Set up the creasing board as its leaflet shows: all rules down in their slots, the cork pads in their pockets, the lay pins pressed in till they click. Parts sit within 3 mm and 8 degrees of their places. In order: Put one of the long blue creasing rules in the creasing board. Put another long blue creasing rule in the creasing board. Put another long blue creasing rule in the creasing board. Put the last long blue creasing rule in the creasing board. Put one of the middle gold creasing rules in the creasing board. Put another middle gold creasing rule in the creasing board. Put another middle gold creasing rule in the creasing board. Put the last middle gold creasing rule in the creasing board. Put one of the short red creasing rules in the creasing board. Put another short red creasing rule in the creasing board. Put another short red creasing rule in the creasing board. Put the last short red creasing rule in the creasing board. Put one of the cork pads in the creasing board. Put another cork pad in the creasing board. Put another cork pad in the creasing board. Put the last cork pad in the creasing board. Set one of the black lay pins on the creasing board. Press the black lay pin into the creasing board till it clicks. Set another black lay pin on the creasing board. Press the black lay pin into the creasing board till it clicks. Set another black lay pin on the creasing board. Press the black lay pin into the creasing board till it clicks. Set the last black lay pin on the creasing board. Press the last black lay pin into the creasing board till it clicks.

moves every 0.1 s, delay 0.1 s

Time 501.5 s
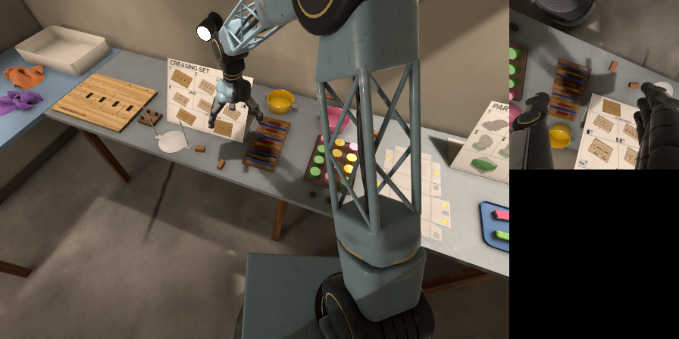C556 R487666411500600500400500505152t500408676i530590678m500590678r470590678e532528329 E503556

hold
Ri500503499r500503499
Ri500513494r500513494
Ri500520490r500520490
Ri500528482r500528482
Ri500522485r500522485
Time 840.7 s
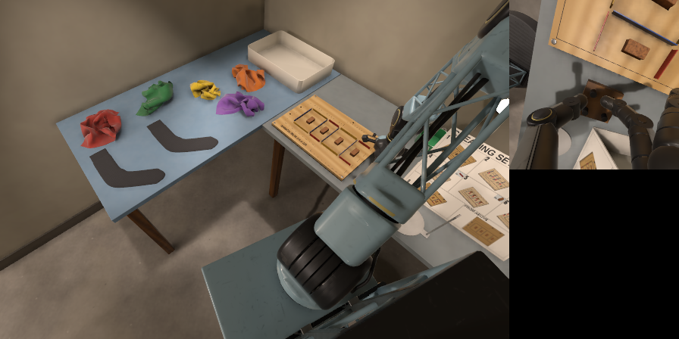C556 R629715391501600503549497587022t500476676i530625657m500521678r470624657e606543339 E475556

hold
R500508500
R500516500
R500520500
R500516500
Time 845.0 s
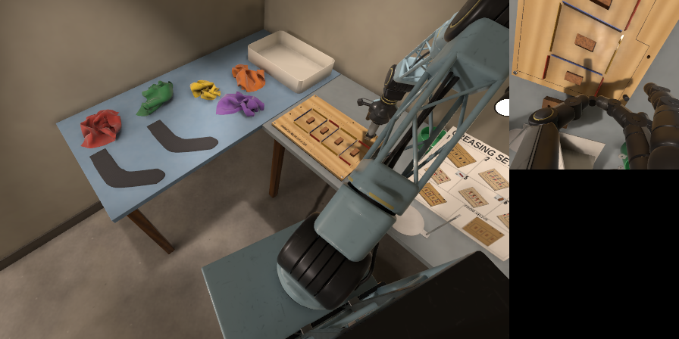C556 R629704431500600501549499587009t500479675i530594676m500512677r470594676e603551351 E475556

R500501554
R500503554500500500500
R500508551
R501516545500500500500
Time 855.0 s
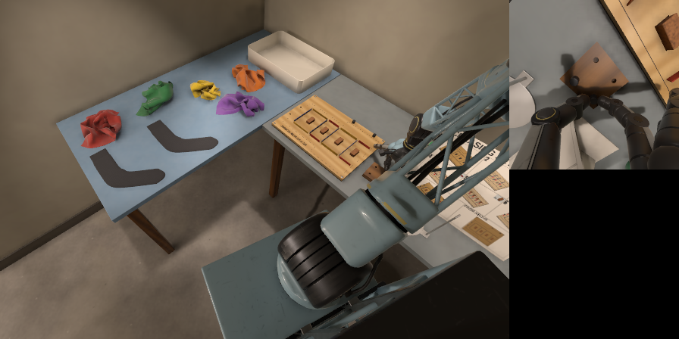C556 R646722390500600503503497600011t500481677i530624657m500516679r470625657e623554332 E475556

Rt500508496i500493506m500487494r500493506
Rt500509496i500493506m500486494
R499500500t500509497i500492506r500492506
R499494500i500492506r500492506
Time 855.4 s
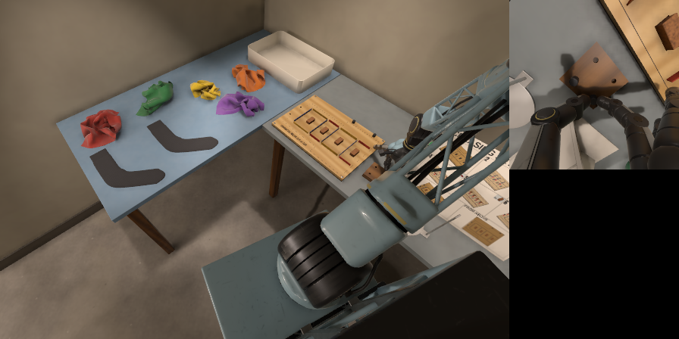C556 R646722390500600503503497600009t500482675i530619662m500514678r470619662e623554332 E475556

R500487500i500492506r500492506
R500480500i500492505r500492505
R500478500i500492505r500492505
R500485500i500492505r500492505
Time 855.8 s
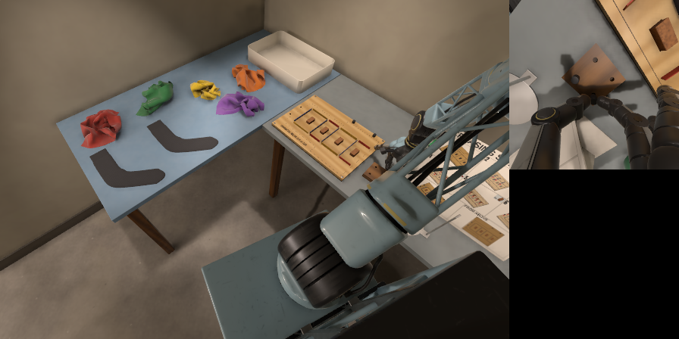C556 R646718390500600504503496600009t500482675i530610669m500514678r470610668e621551330 E475556

R500494500i500492504r500492505
Rr500492504
hold
R499498500i500495502
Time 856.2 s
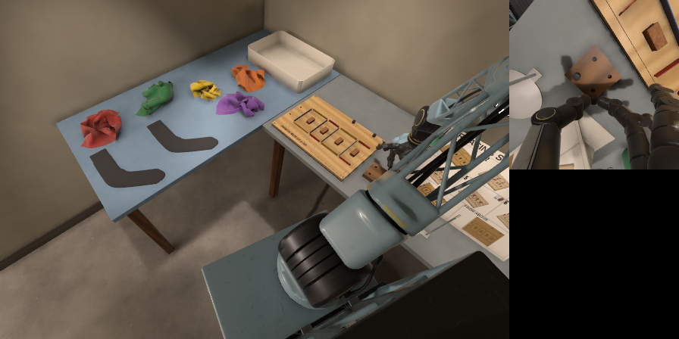C556 R646714390500600504502496600009t500482676i530600674m500514678r470601674e620549328 E475556

R496489505r500496502
R491480512500499500500
R481477525500496500500e488491503
R473480535500494500500e487495511
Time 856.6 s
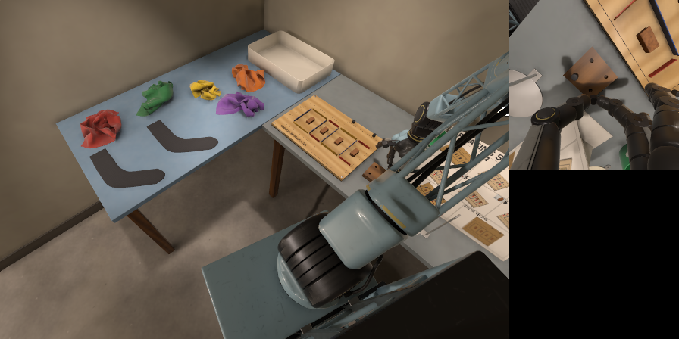C556 R644710393500600504502496600009t500482676i530596676m500514678r470596676e618546328 E475556

R468488543500493500500e486500520
R465494546500492500500e487505526
R463499546500491500500
R464499547500491500500
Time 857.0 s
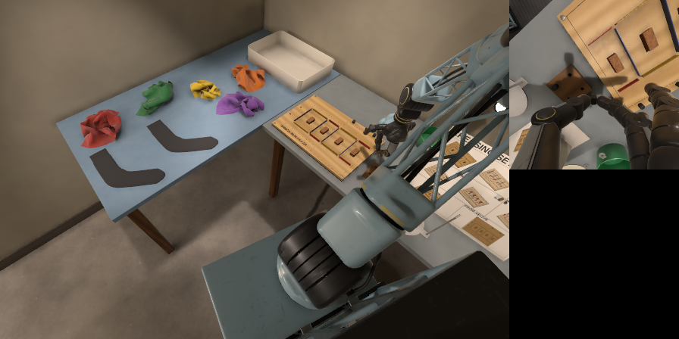C556 R632704408500600504492496600009t500482676i530595676m500514678r470595677e613546335 E475556

R464500547500491500500
R464500547501491500500
R465500547501490500500
R465500546501490500500e490517526
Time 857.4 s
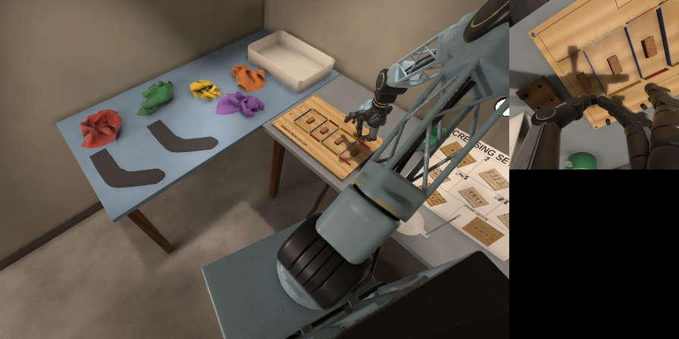C556 R618704428500600504480496598009t500482676i530595676m500514678r470595677e607550347 E475556

R465500547501490500500e490519527
R465500547501490500500e488519527
R464499547501491500500e486519528
R464500546501491500500
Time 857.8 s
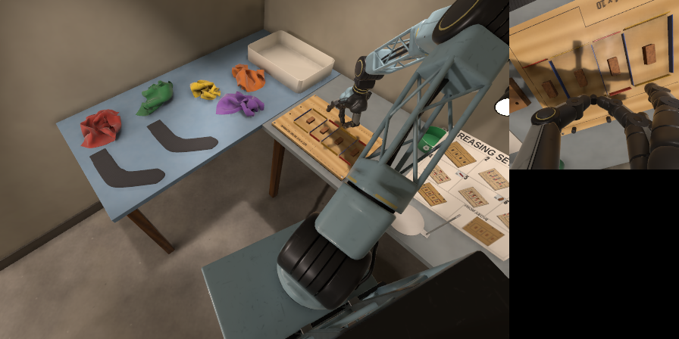C556 R603704447499600504466496594009t500482676i530595676m500514678r470595677e602557358 E475556

R465499546501490500500
R465500547501490500500
R464500547501491500500
R464500547501491500500
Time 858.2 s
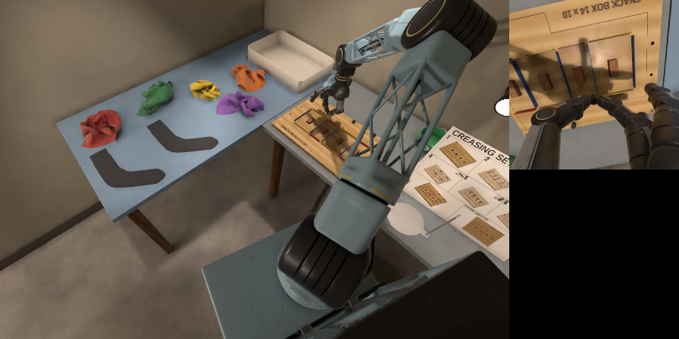C556 R589704466498600504453496588009t500482676i530595676m500514678r470595677e595567370 E475556

R465501546501492500500e480532529
R466505545501492500500
R469514541501493500500
R472520536501494500500
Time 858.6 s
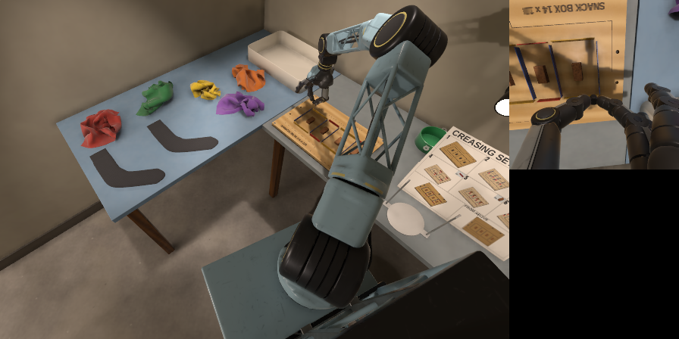C556 R574705485497600504443495582009t500482676i530595676m500514678r470595677e586580382 E475556

R481524524501496500500
R490522514
R497516505
R499509502
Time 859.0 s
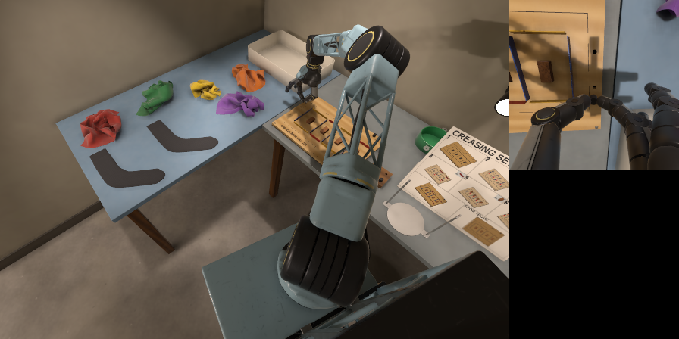C556 R566714496497600503438495578009t500482675i530595676m500514678r470595677e579594390 E475556

R500506499
R500504499
hold
hold
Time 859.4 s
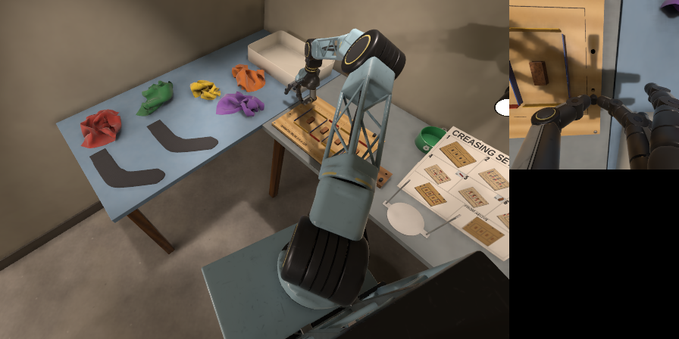C556 R565717496497600504438495578009t500482675i530595676m500514678r470595677e578595391 E475556

R500500500
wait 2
R498504498t500512495m500480491r500501499
R495507496501500500500t500513495m500479490r500500499
R496508497m500478490
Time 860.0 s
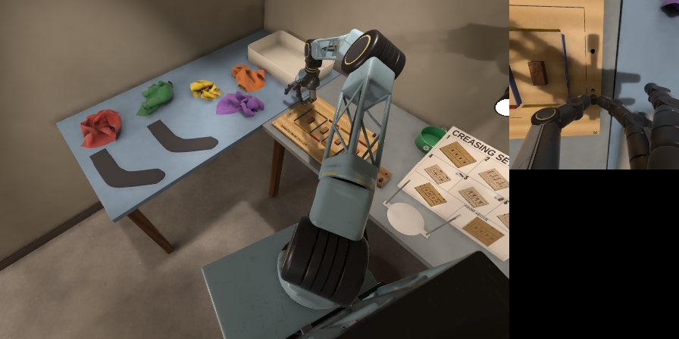C556 R565717496497600504438494578009t500482675i530595676m500514678r470595677e578595391 E475556

R499505499
R501504501t500514495
R501504501
R501504501
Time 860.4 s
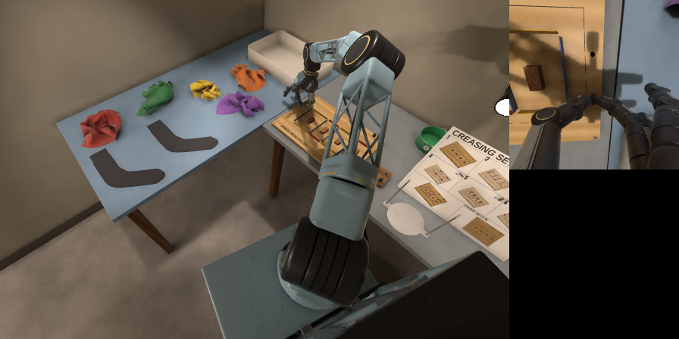C556 R564720496497600505438494578008t500482675i530595676m500514678r470594676e578596391 E475556

R501504500
R500506500
R500507500
R500506500
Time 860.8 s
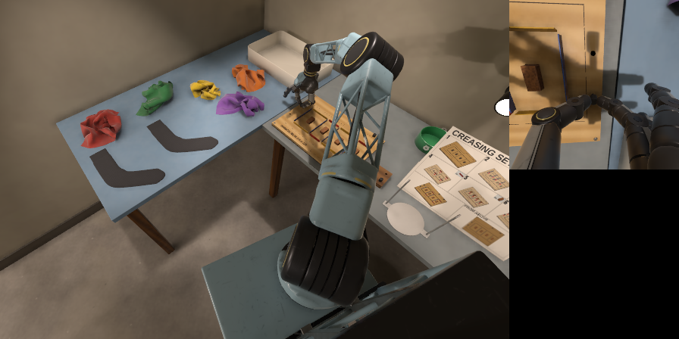C556 R564721496497600505438494578008t500483676i530595676m500514678r470594676e578597391 E475556

hold
hold
R500507500t500519491m500470484r500501500
R500509500t500522490m500466482
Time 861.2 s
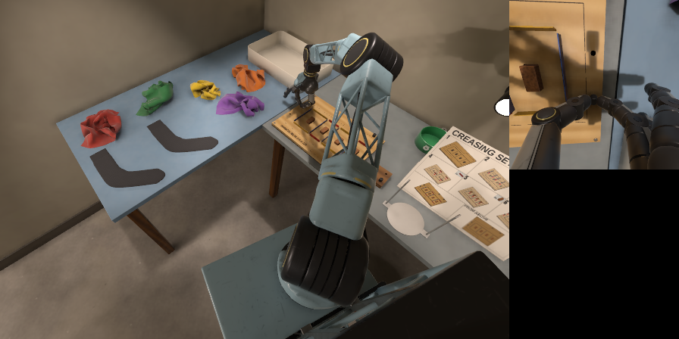C556 R565722496497600505438494578008t500483675i530595676m500514678r470594676e578598392 E475556

R499511500m500466481
R499511499r500499501
hold
Rt500516493m500473487
R500506500t500505498m500490497r500500499
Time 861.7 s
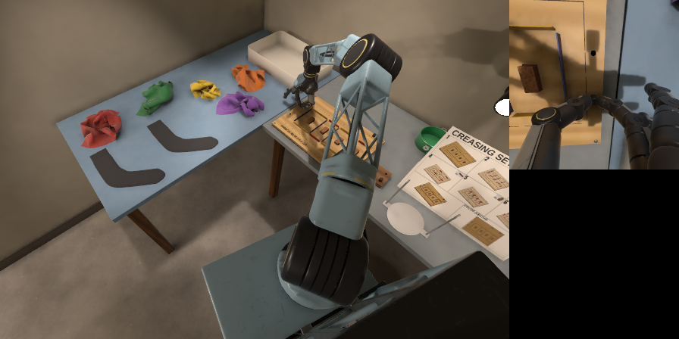C556 R565723496497600505438494578007t500484675i530595676m500514677r470595676e578598392 E475556

R500503500t500499500m500499500r500501499
R500502500m500500499
R500501500t500499500m500500499
R500495500t500499500m500500499e504498498
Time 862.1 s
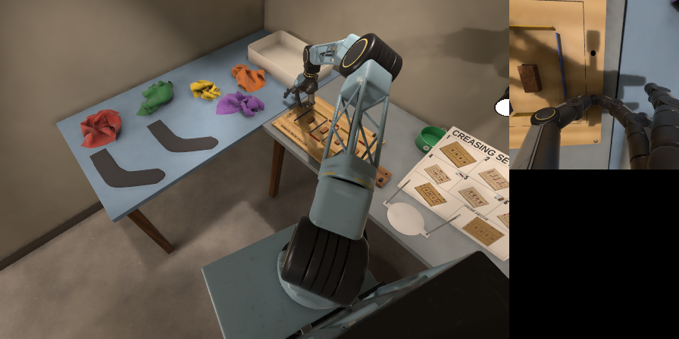C556 R565723496497600505438494578010t500483675i530595676m500516678r470595676e578598392 E475556

R499489500t500496500m500501500
R498483502t500495500m500503500
R495483504i500505497m500504500r500505498
R492489509t500497501i500516492r500515492
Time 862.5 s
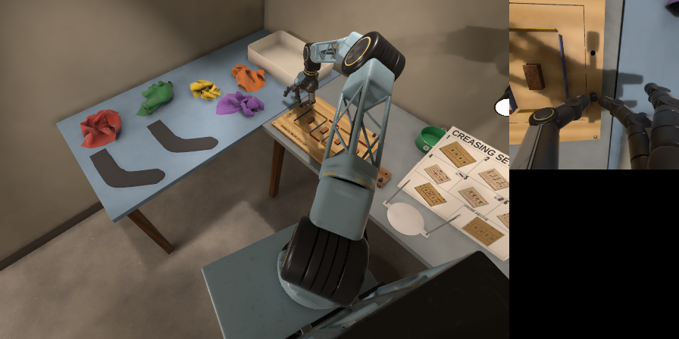C556 R564719496497600505438494578014t500480675i530595676m500518678r470595676e578596391 E475556

R490497511i500517491m500502500r500517491
R492504509t500499501i500520487r500516490
R495506505i500514490r500515490
R499507501i500512491m500501500r500512491
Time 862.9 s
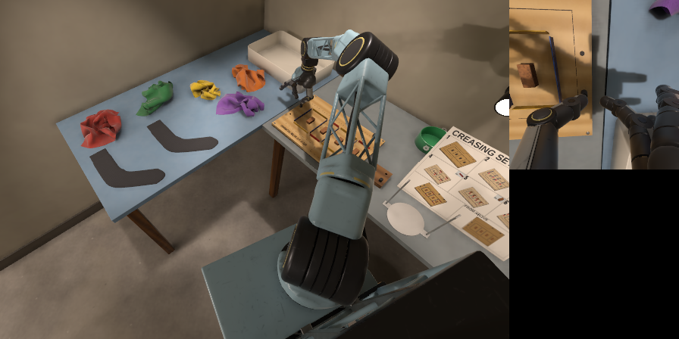C556 R561717500496600505438494578021t500477676i530612667m500521678r470612667e575598392 E475556

R500507500r500509493
R500508500i500503497
R500509500t500499500
R500509500
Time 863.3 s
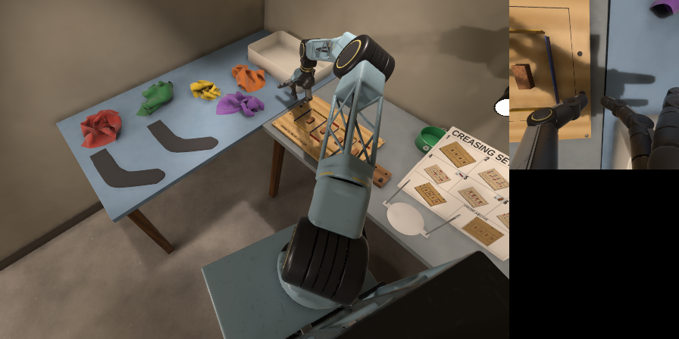C556 R561719500497600505438494578021t500477675i530623659m500522678r470624658e574600393 E475556

Rt500498501i500504496
hold
Rt500498502
R500507501
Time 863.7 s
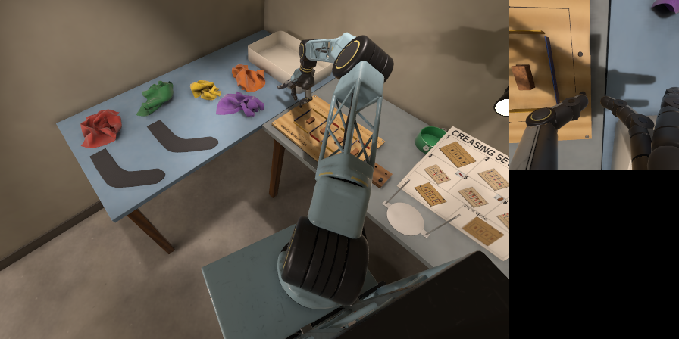C556 R561719500497600504438495578021t500477675i530621660m500522678r470624658e574600394 E475556

R500503501t500497502
R500499501t500497502
R501494500
R501487499
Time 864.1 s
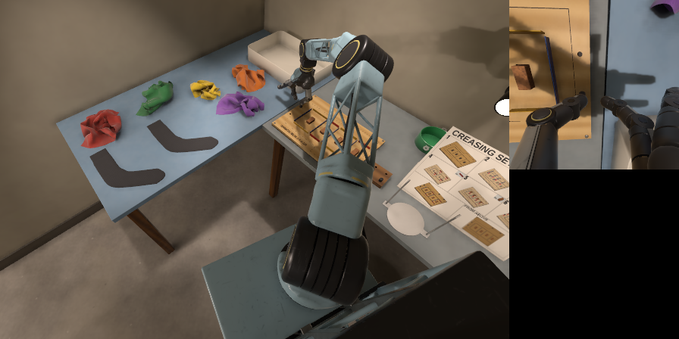C556 R560719500497600504438495578023t500476676i530621660m500522678r470624658e574600393 E475556

R503479495t500501500
R507474489
R515473477500499500500t500502499
R521475466e526460475
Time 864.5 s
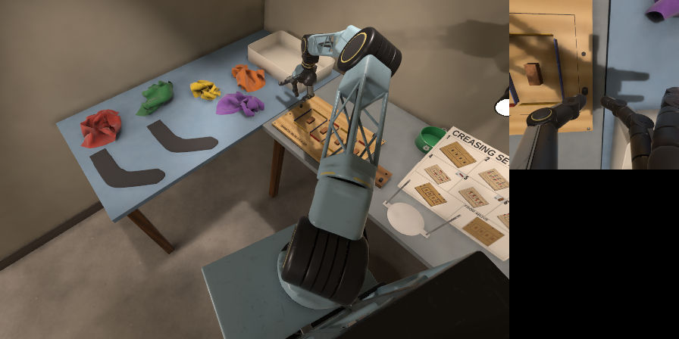C556 R562712498497600505438494578024t500475677i530621660m500522678r470624658e576592390 E475556

R527483458e531461471
R529491454499499500500e530466471
R531497452
R531499451499499500500
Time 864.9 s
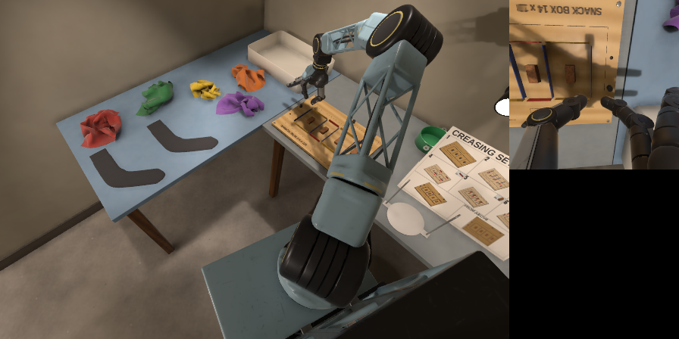C556 R572704483497600506437494577022t500476676i530622660m500522678r470624658e587576380 E475556

R532500451499499500500
R531500452
R530500452498499501500
R530500452e524482469
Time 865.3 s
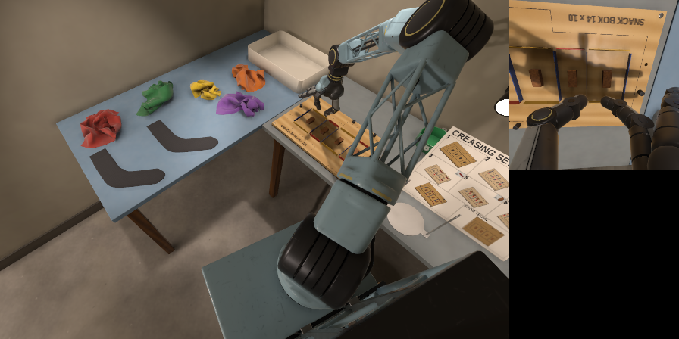C556 R585704463497600506436494577022t500476676i530622660m500522678r470624658e596564367 E475556

R531500452499499500500e523483469
R531500452499498500500
R531500451
R531500452499499500500
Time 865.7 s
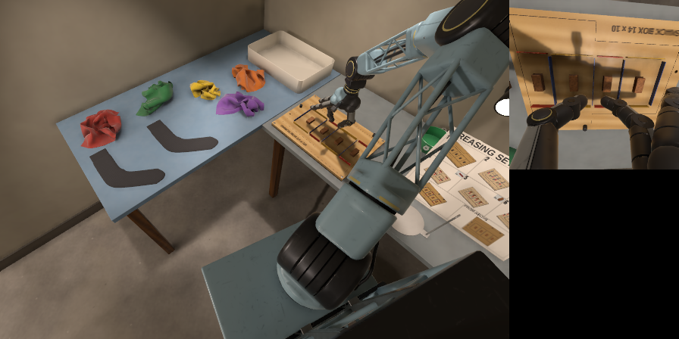C556 R597704443497600505434494575022t500476676i530622660m500522678r470624658e605556355 E475556

R531500452
R531500452499499500500e516488468
R531500451e516489467
R531500451499499500500e515490467
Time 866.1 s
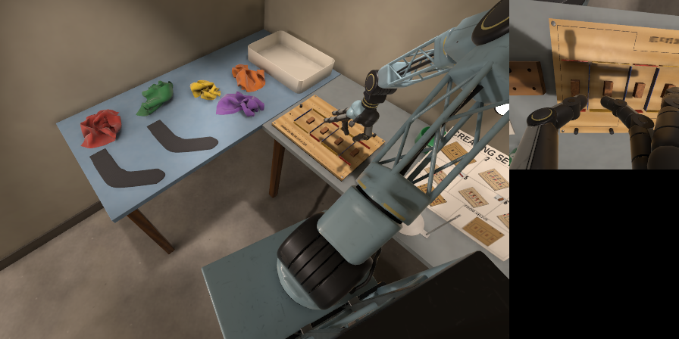C556 R610704423497600504433495574022t500476676i530622660m500522678r470624658e612550341 E475556

R531500452499499499500e514491468
R531500453499499499500
R531502452499499500500
R530505452499499500500
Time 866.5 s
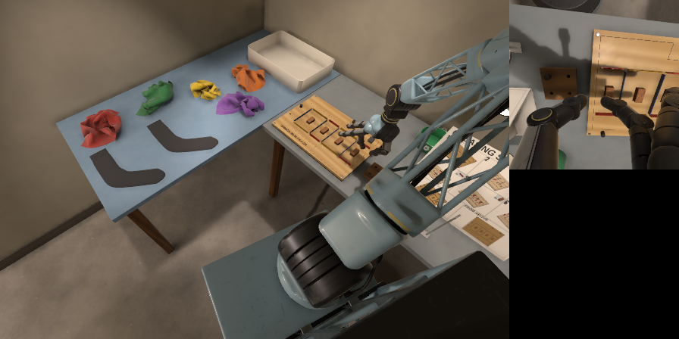C556 R623704403498600504432496573022t500476676i530622660m500522678r470624658e617545328 E475556

R528510456
R523516463
R516520475499500500500
R510520485
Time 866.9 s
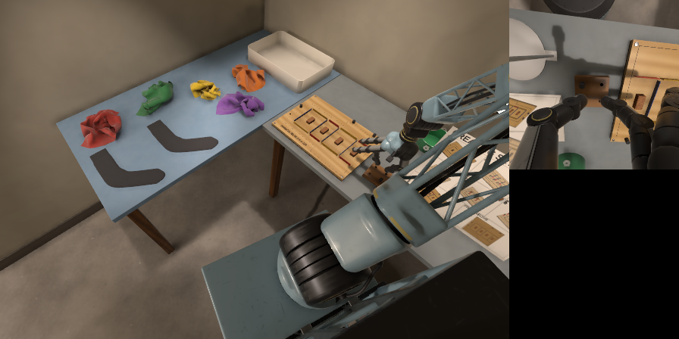C556 R634708386497600503431496573022t500476676i530622660m500522678r470624658e623545317 E475556

R504515494e507510502
R501509498
R500504499
hold
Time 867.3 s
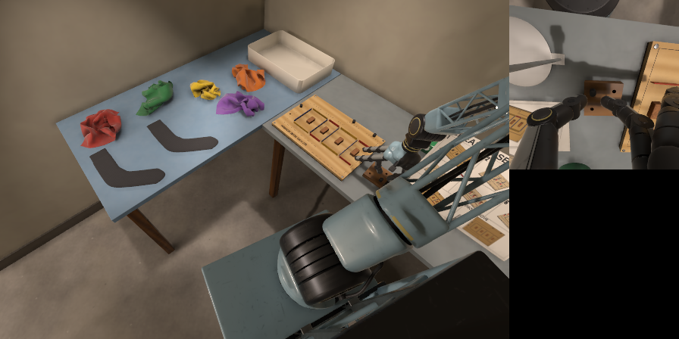C556 R637714382497600503431496573022t500476676i530622660m500522678r470624658e626548317 E475556

R499501500
hold
hold
hold
R500508500
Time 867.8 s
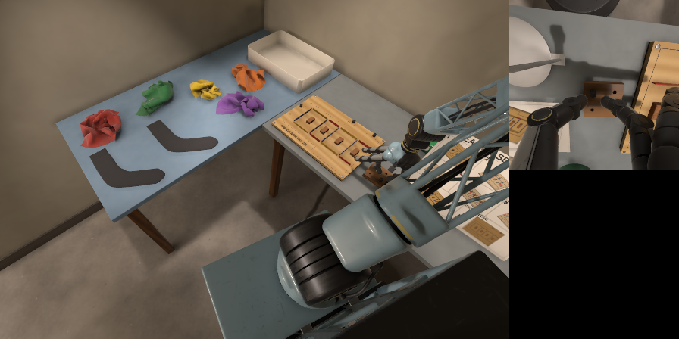C556 R637715382498600502431497573022t500476676i530622660m500522678r470624658e626549317 E475556

R500516500500499500500
R499520500
R499516500
R500509499
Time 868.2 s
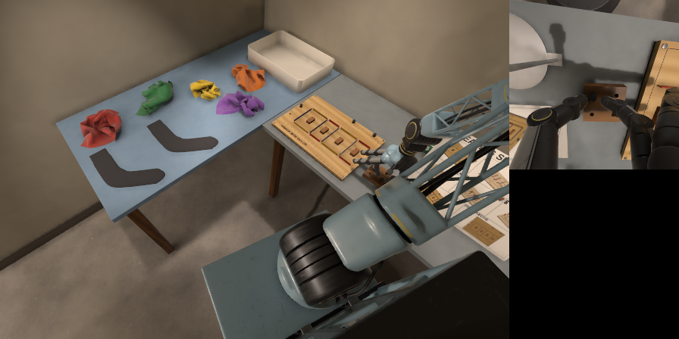C556 R637720382497600502431496572022t500476676i530622660m500522678r470624658e627552320 E475556

hold
R500500500
Rt500502500i500503497m500499500
Rt500505500m500496500
hold
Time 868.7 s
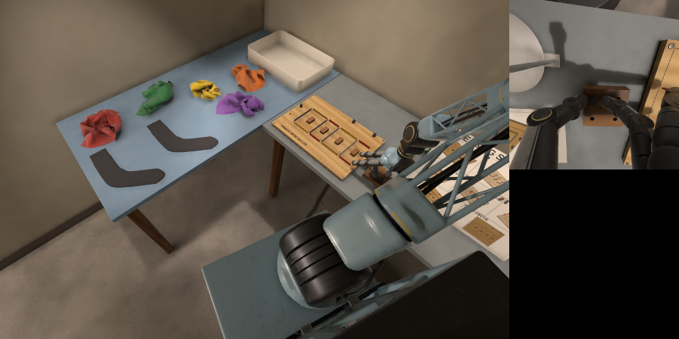C556 R637722381498600502431497572022t500476676i530621660m500522678r470624658e628553322 E475556

Rt500505500m500496500
Rt500505500m500496500
Rt500505500m500496500
Rt500500499m500499501
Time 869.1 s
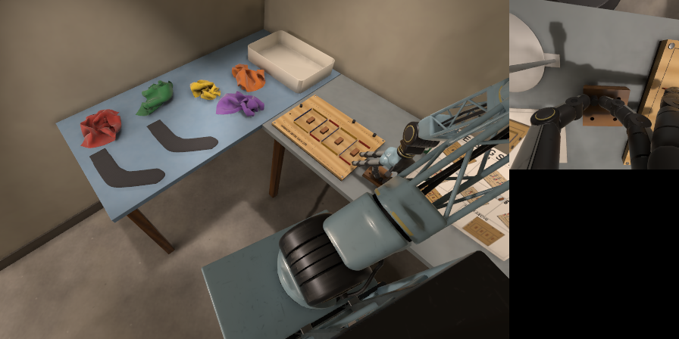C556 R637722381498600502431497572013t500481676i530621661m500517678r470624658e628553322 E475556

Rt500503498i500503497m500496498
Rt500507497i500499500m500491496r500496503
Rt500510496i500496503m500487494r500492507
R500499500i500494505r500492507
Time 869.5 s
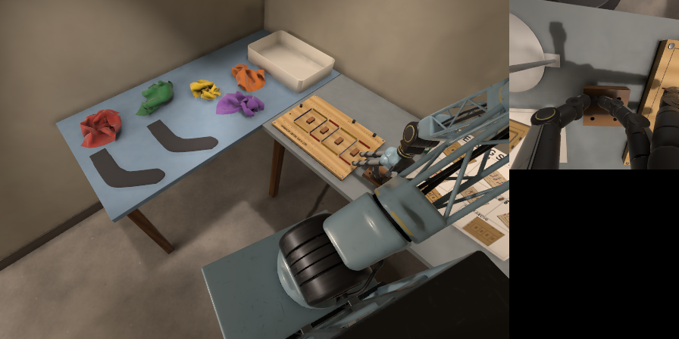C556 R637722381498600502431497572011t500482676i530619662m500516677r470623658e628553322 E475556

R500493500i500495504r500492506
R500486500i500496503m500489496r500492506
R500480500r500492505
R499478500i500497502r500492505
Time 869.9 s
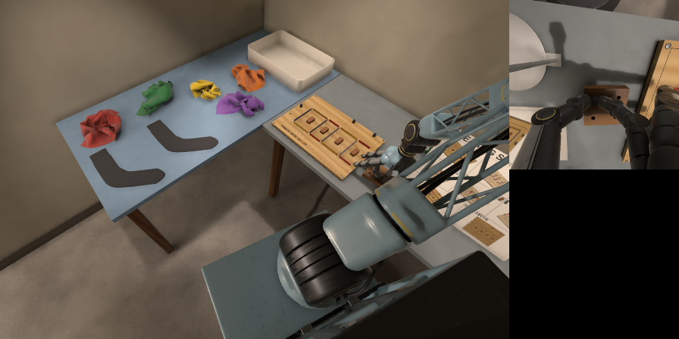C556 R637720381498600502431497572009t500482675i530611668m500515677r470613666e627551320 E475556

R500485499r500493504
R500494500r500492504
Rr500493504
Ri500499501r500493504
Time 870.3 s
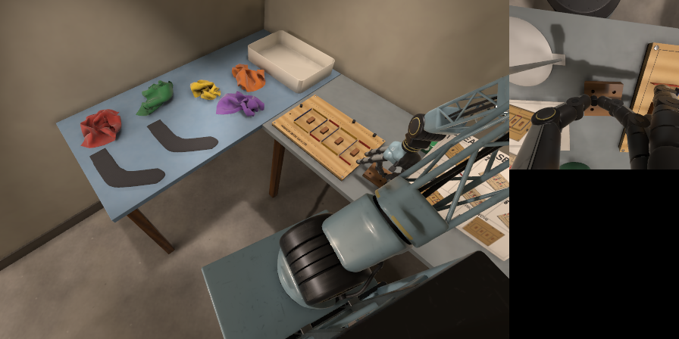C556 R637713381498600503431497572009t500483675i530608670m500515677r470604672e625548317 E475556

R499498500r500494503
R495489505
R490480512
R480477523i500501499r500498501e487488506
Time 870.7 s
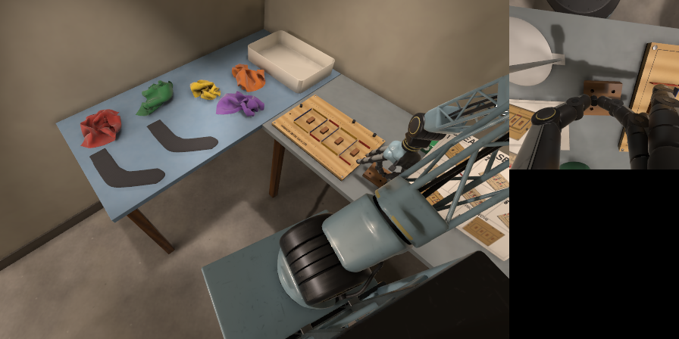C556 R636712382497600502431496572009t500483675i530606671m500515677r470597676e624547317 E475556

R471480533e485492515
R465487541e484497526
R462494545e484502532
R461499545e484506535
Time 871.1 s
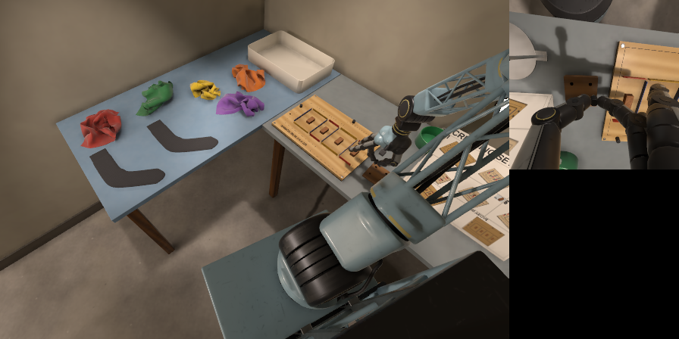C556 R626704394498600503431497572009t500483675i530603673m500515677r470595677e618543323 E475556

R462500545e484507535
R462500545e483508534
R462499545e483509533
R461500545e482511533
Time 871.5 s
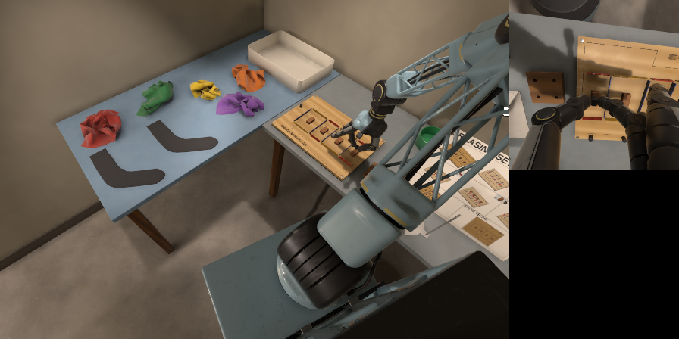C556 R610704413498600502431497572009t500483675i530603674m500515677r470595677e611546337 E475556

R461499545e481511532
R461500545e481512532
R462500545e481513531
R462500545e480514531
